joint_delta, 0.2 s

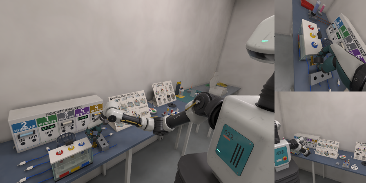R joints 16 39 97 33 -76 11, 508 -449 146, -1 0 -100, 99 -12 -1, 15, tips 12 33 123, 26 58 125, 7 66 124, -9 40 61, -21 40 55. Torso joints 441. Base. Camera 398 223 685, -19 -93 -33, -98 17 7

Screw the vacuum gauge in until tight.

R530398490250414724485t508531486i495482492m499489496r500500497l500500498
